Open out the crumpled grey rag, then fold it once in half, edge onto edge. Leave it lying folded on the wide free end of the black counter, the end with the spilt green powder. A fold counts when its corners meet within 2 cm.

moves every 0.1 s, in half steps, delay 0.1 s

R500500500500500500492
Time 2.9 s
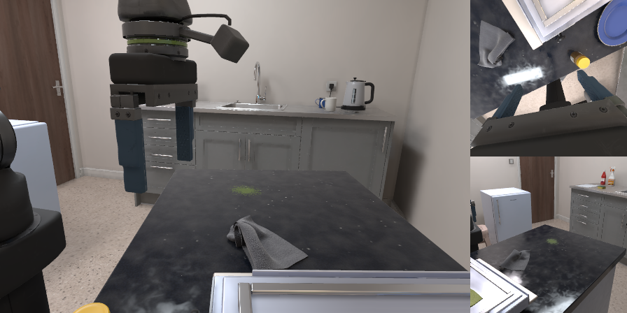C515 R480528331500600500475500403110

R519502514500518500500
R552504535500546500483
R576506553500564500500
R583508556500572500475
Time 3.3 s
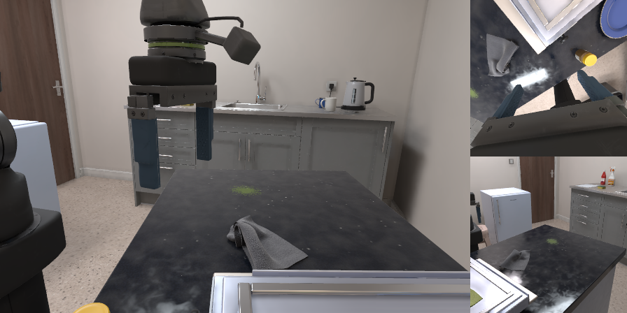C515 R487528336500600500456500410102

R583510556500572500500
R582512555501574498492
R578514554501572498500
R578520554501570498491
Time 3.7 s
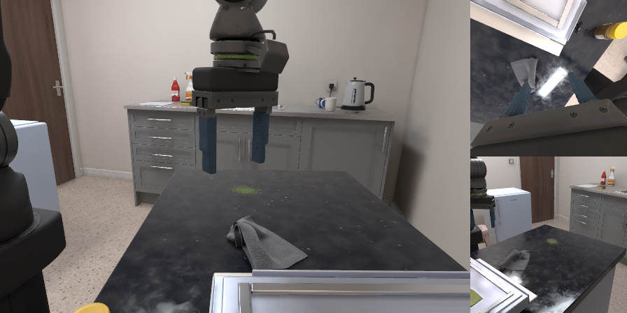C515 R504530347500600500418499443077

R583530556500572500500
R586540559500572500492
R588550560501574498500
R583552556500572497500
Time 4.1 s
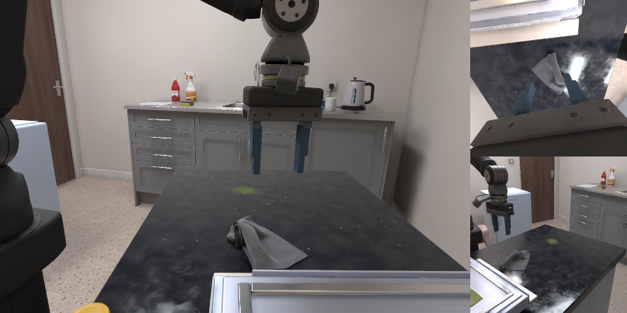C515 R521537359499600500400499490060

R562540541500554497500
R530520521501526498500
hold
hold
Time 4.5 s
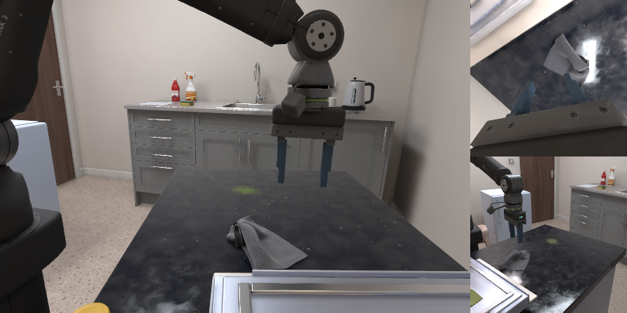C515 R531544366500600500402500522060

R498498499
hold
hold
R498498499
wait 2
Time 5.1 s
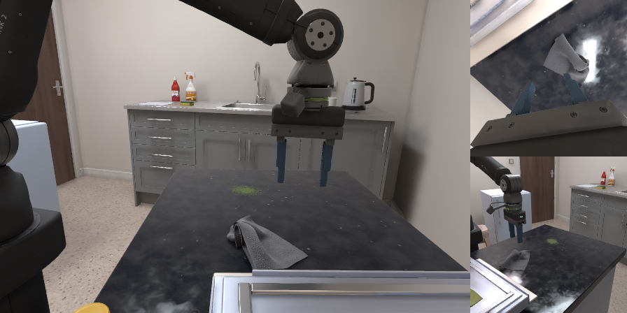C515 R531543366500600500402500521060

hold
R510548504500498500490
R519598509499494502480
R526628512499492502500
R522612511498492499500
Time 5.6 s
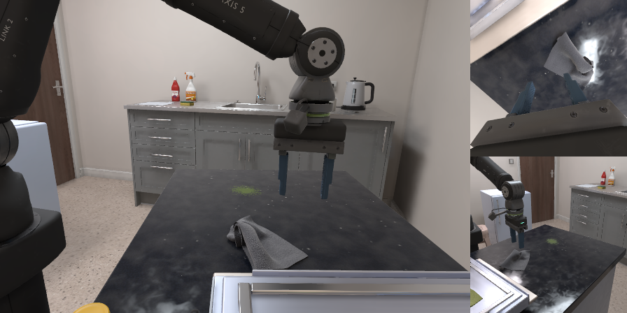C515 R533553367499600500402499520060

R515574507
R505526504
hold
R500500500
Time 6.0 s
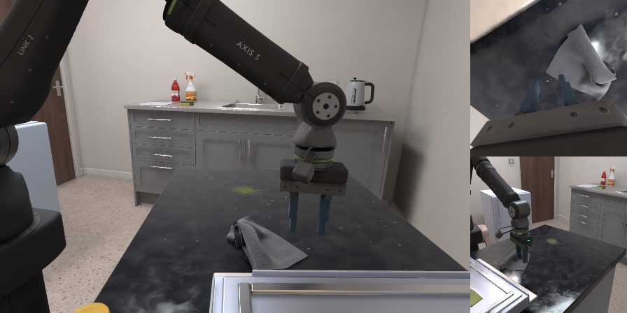C515 R536568369500600499401500516040

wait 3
R500530500
R500556500503500500500
R500560500
R500540500
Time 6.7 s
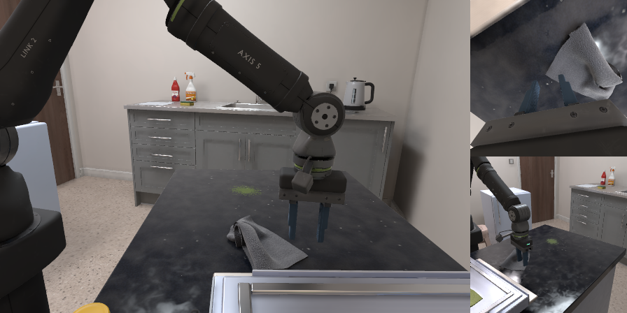C515 R536574369500600500401500516040

R502532501
R500526500
R500518500
hold
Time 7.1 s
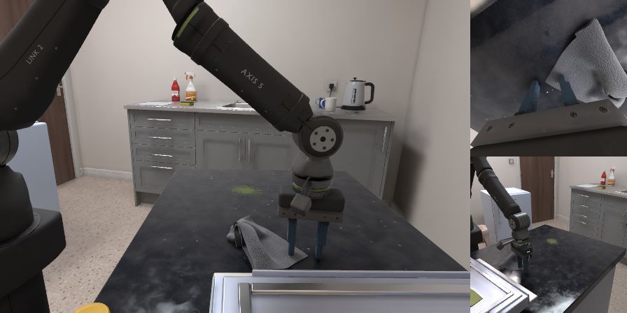C515 R536582369500600501401500516040

hold
R500506500498500499460
R500508500
hold
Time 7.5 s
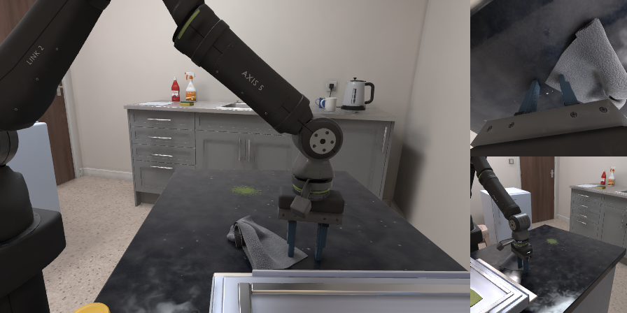C515 R536582369500600500401500516040

hold
hold
hold
hold
R502508501
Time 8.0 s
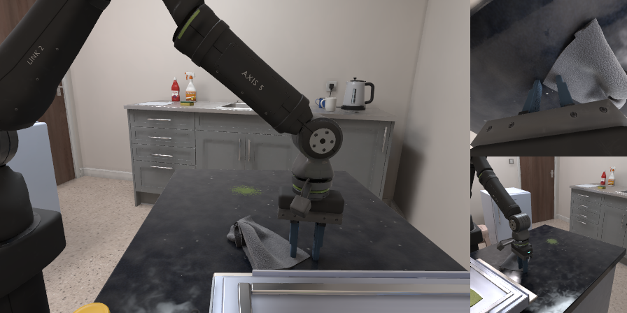C515 R536582369500600500401500516020

hold
hold
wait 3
R499478502
R500448503
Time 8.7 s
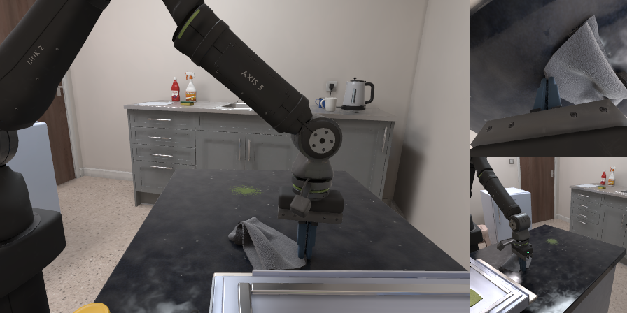C515 R536582369500600500401500516002

R511414509
R520402517
R527394524
R532394528500502500500
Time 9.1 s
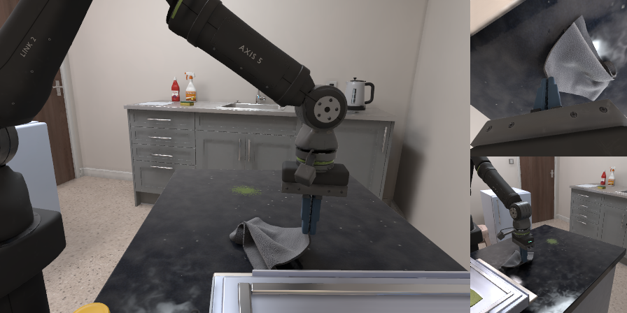C515 R538567371501600500401501516002

R536390531
R536392534
R544398538502502501500
R549404545
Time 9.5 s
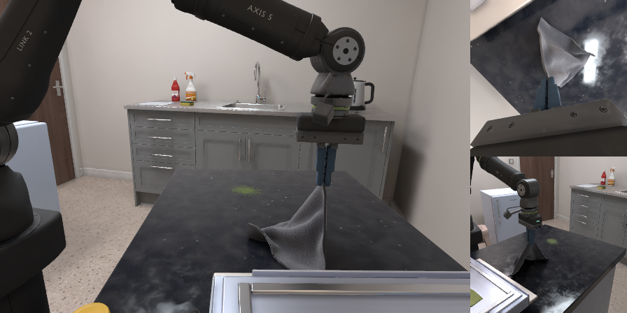C515 R545545377500600500401501517002

R553416546500502500500
R556424549
R562432554
R564436558500502500500
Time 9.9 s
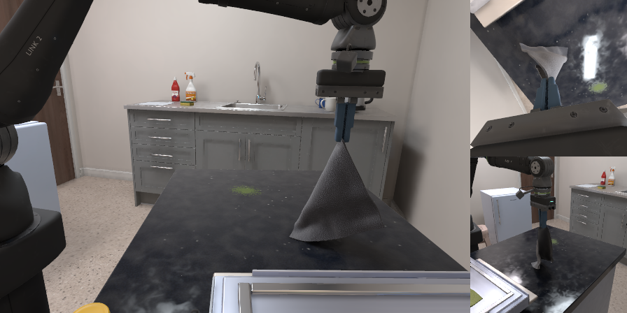C515 R555526386500600500402500519002

R566440558
R563444555
R542464537
hold
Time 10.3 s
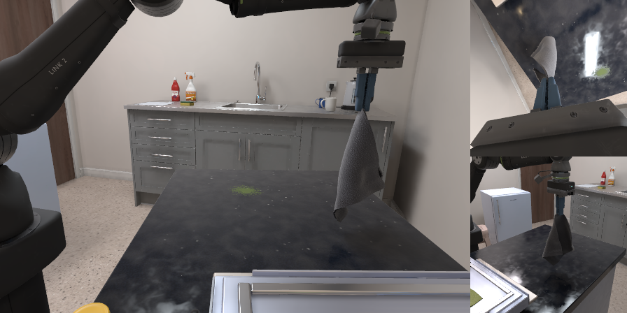C515 R567515396500600500402500519002

hold
hold
hold
R500500500
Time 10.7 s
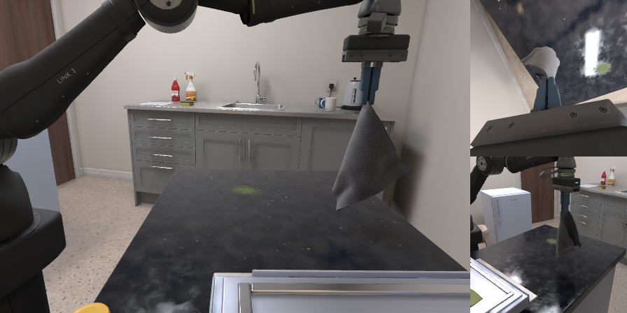C515 R570512399500600500402500519002

hold
R502502501
hold
hold
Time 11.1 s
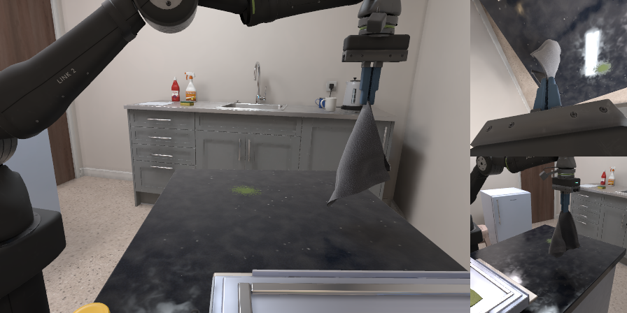C515 R570512399500600500402500519002

hold
hold
hold
hold
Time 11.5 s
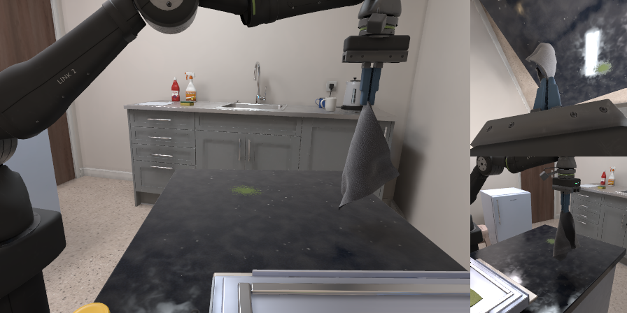C515 R570512400500600500402500519002

hold
hold
hold
hold
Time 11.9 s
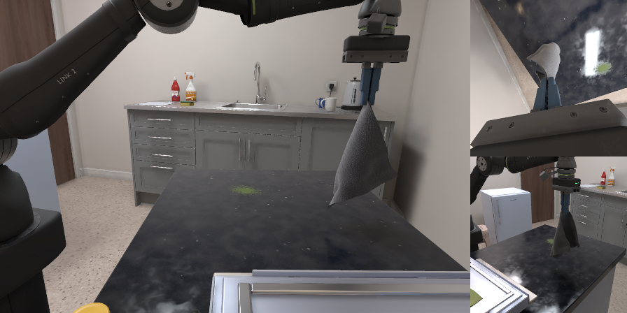C515 R570512400500600500402500519002

hold
hold
hold
hold
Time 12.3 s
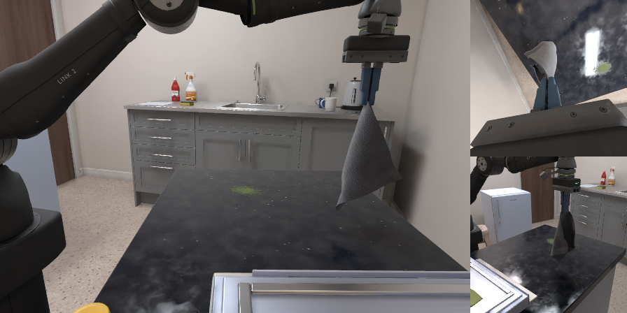C515 R570512400500600500402500519002

hold
hold
hold
hold
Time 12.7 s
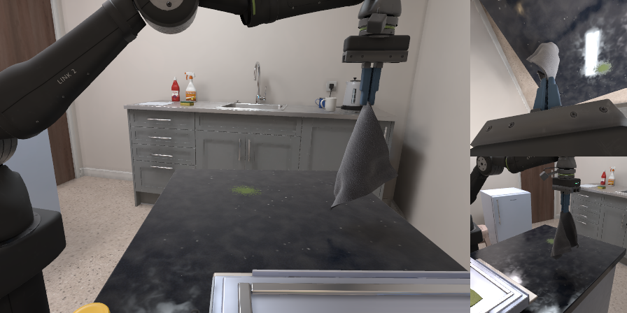C515 R570512400500600500402500519002

hold
hold
hold
hold
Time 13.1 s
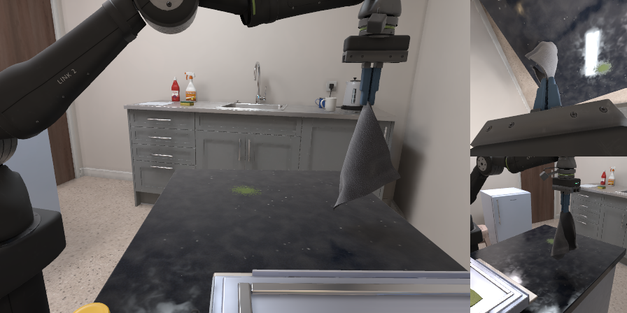C515 R570512400500600500402500519002

hold
hold
hold
hold
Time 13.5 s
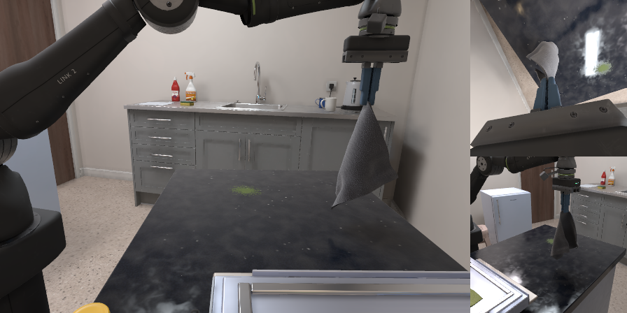C515 R570512400500600500402500519002

hold
R475534505
R447568509500502500500
R430584513
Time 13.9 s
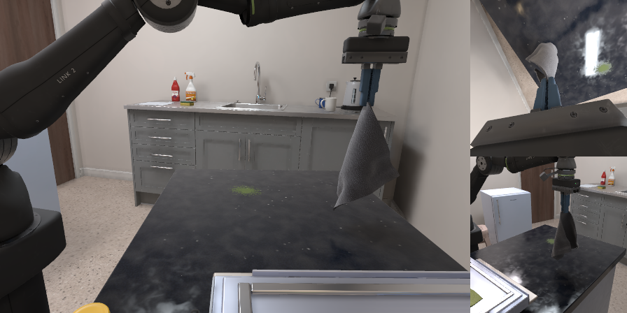C515 R569515400500600500402500519002

R433584513
R430582516500500497500
R426580515500500494500
R424574514498500493500
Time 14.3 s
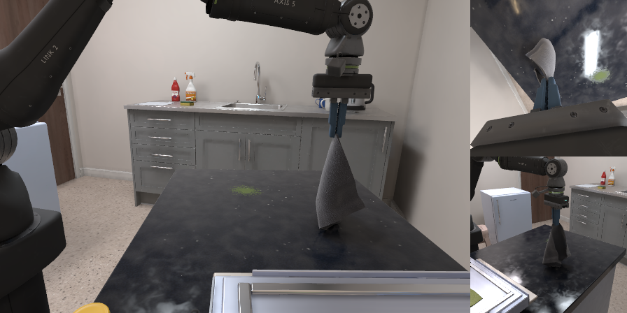C515 R557530402501600500402501520002

R423572515498500490500
R422572517498500487500
R419570517498500487500
R420568516498500487500
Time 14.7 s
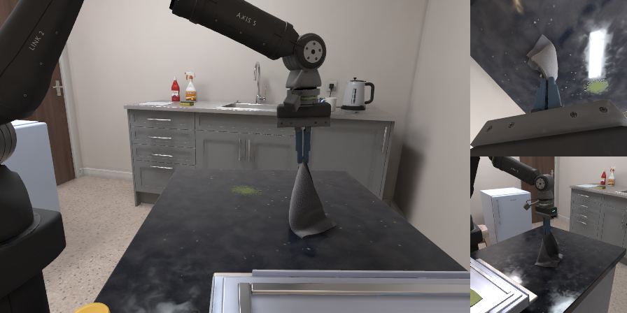C515 R539547406508600499402508520002

R420568516498500487500
R419566517498500487500
R419562517496500489500
R420556516
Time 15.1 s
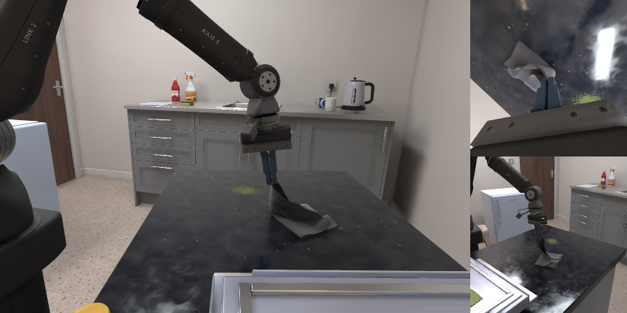C515 R523561409518598497404518520002

R423552515
R425546517
R423542515
R422542517
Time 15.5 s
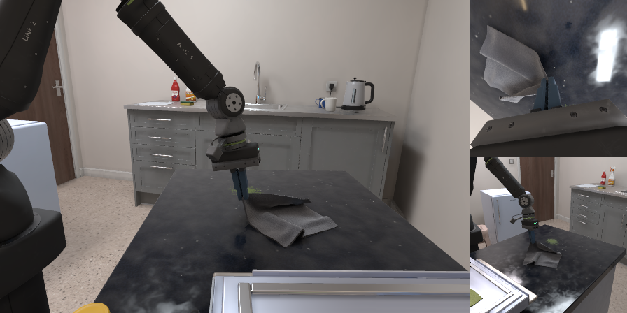C515 R506572413520598496404521520002

R426540515
R451526511
hold
hold
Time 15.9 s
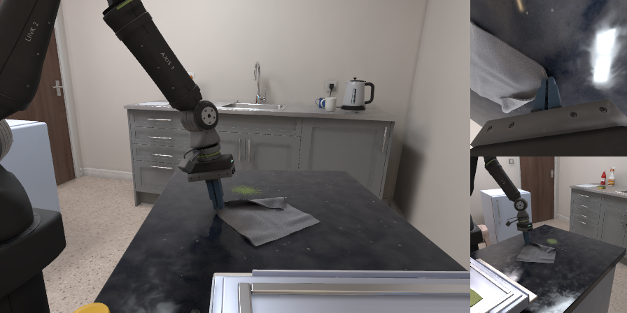C515 R492580416520598496404521520002

hold
hold
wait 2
R501502498501500498518
R498502499
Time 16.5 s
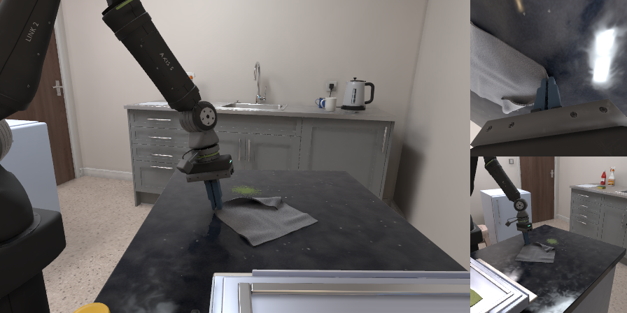C515 R492580416520598496404520520002

R483502501
R466500505
R457498507
R458490509500500500510
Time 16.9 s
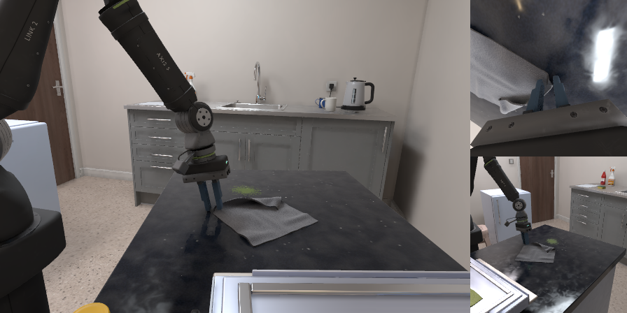C515 R490580416521598496404521520020

R461470508
R462452507
R478462504
R490486502
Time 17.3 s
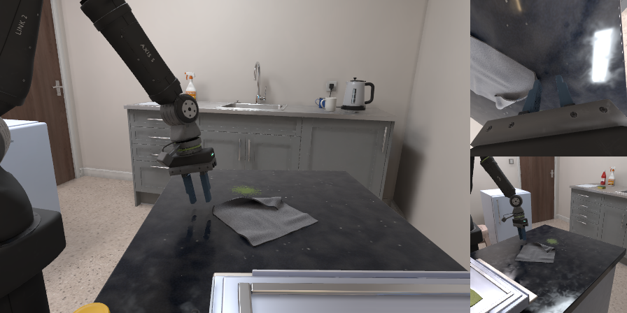C515 R481575417521598496404521520030

hold
hold
R551502486499488507512
R600502473498476514524
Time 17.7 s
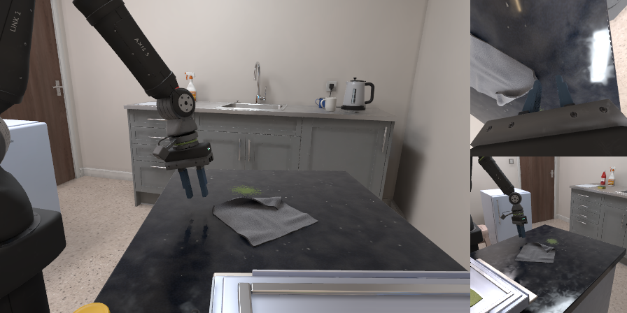C515 R479573418521598496404521520030

R625502466500472518500
R622500466500470518537
R624502464500470518500
R617506469501472517515
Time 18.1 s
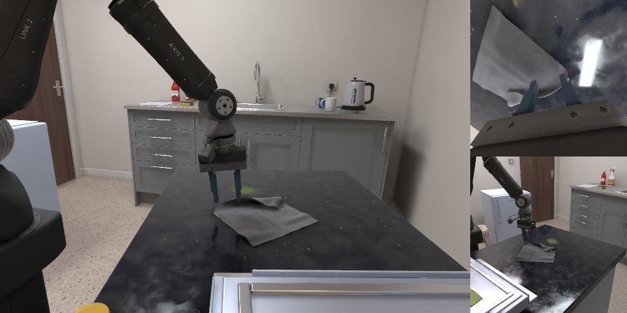C515 R501573412509600499400509502055

R583524484501480511500
R549540505500488506500
R514538533
R498526554
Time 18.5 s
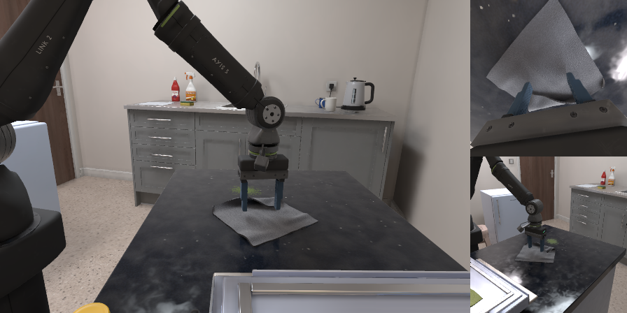C515 R519577408500600500401500487070

R491512569
R490504573500500500500
R490498576
R490500576
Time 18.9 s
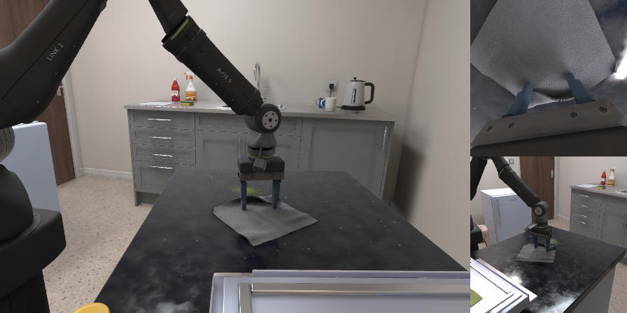C515 R518581421500600500401500487070

R488502577
R488496575
R491472559
R494448534500496500495
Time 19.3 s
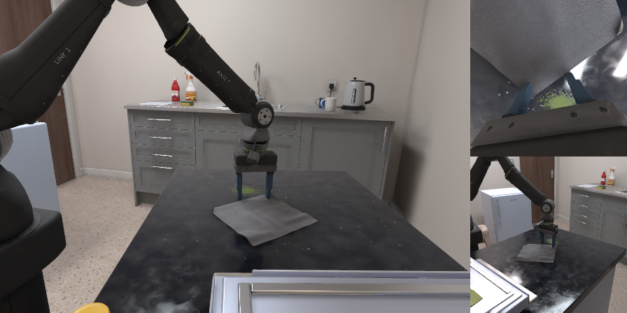C515 R516581437500600500401500487070

R496442483500476500500
R497452434500454500488
R497464394500440500500
R496474377500430500494
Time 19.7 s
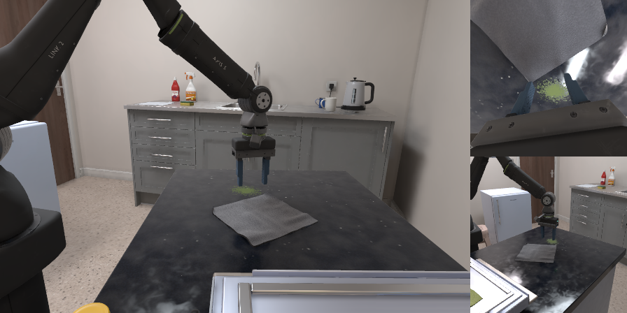C515 R515570435500600499404500471058

R495480369499428502500
R498480368499426502494
R498480371499428502500
R496480370500428500494
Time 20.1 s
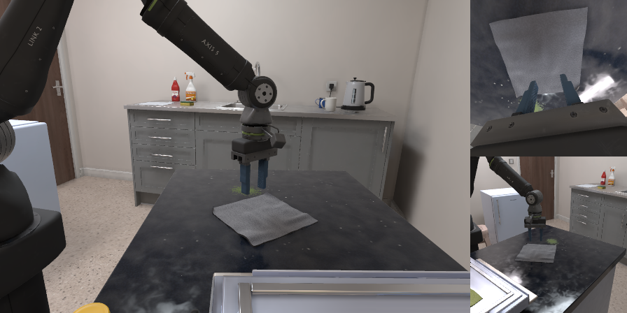C515 R514566412500600500426500433046

R496478367500426500500
R497480378499432502500
R497488424499456502500
R499496470
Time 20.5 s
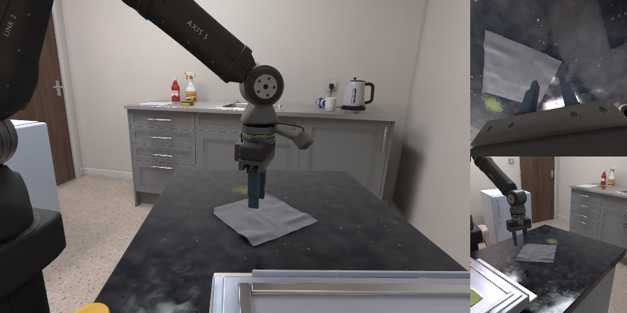C515 R513561383500600500473500404040

hold
hold
hold
hold
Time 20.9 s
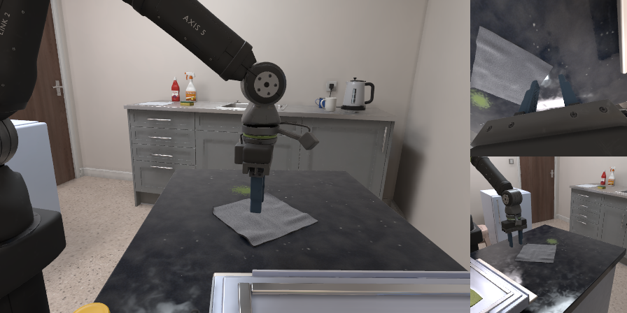C515 R513561379500600500481500402040

hold
hold
R502500501
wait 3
R497538497
R495574496
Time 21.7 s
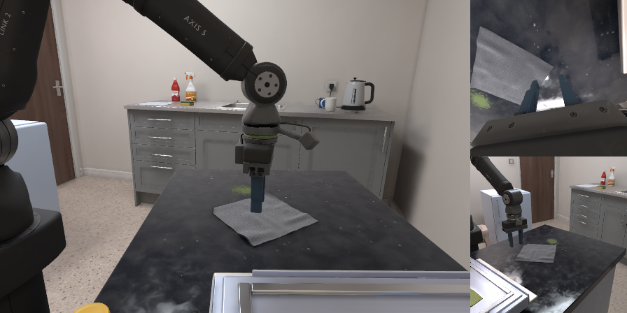C515 R514561379500600500481500402040

R494590495
R495574496
R498556496
R498542499
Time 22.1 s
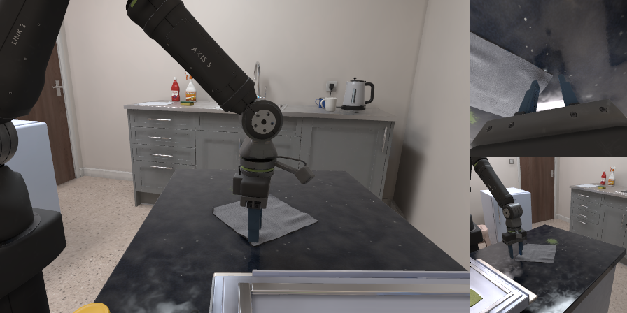C515 R513578378500600500481500402040

R500524500
R500510500498502499460
hold
R500504500500500500500
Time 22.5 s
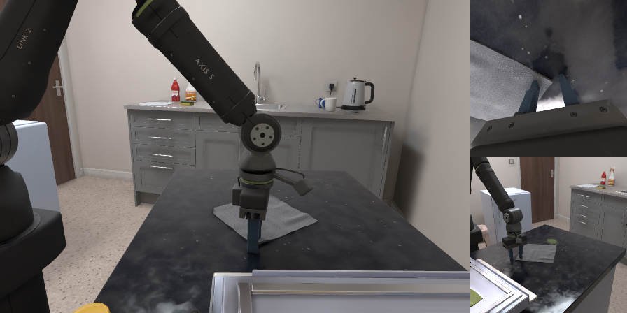C515 R513582378500600500480500402040

hold
hold
hold
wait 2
R499486507496472499500
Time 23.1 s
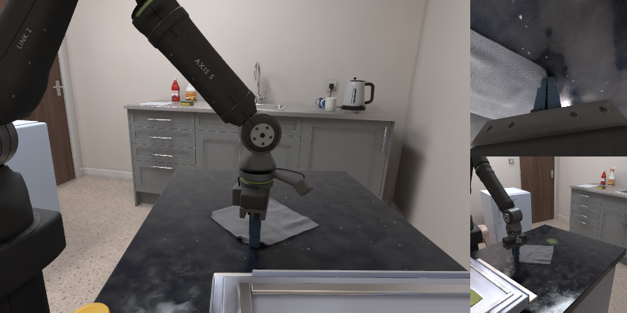C515 R513582378500600500480500402002

R501470514493444499500
R503460521490432499500
R505460528490430499500
R504460544491430498500
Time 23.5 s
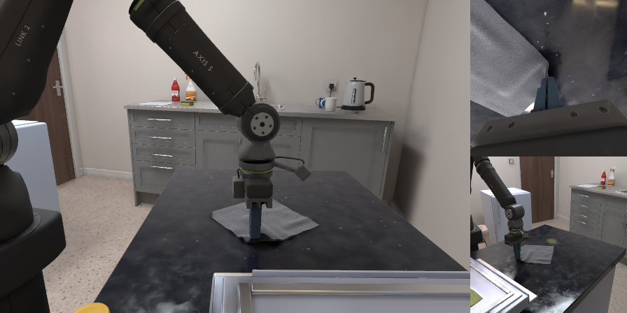C515 R513577380501600496511496401002

R504462559491428498500
R502466571493430496500
R500472577493432496500
R489480586494434495500
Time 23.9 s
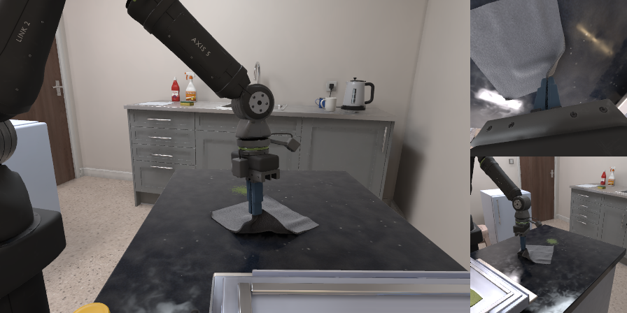C515 R514570390506599491553490416002

R477490591495440493500
R464496593497442492500
R457502590498446493500
R446504578497450495500
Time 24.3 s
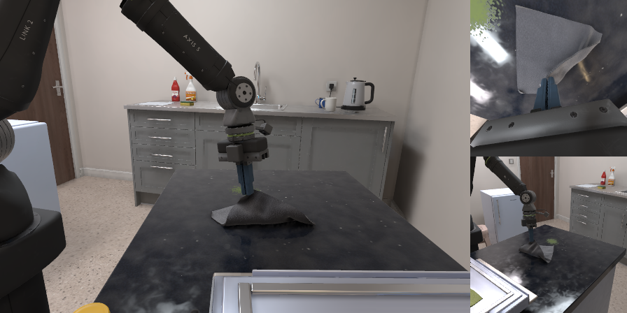C515 R509566410515598492586483453002

R436508558498456496500
R434518512500474497500
R437532472
R454546447500498500500
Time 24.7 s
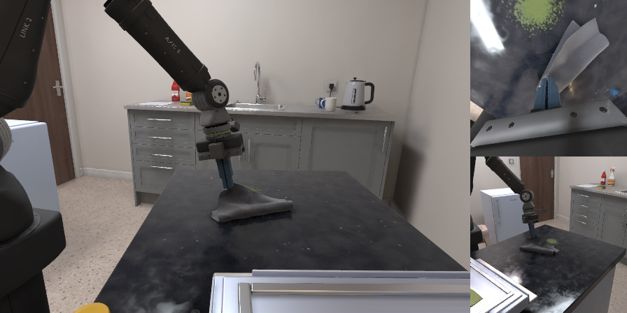C515 R497568421521598495596479480002

R468554446
R488536465
R495514488
hold
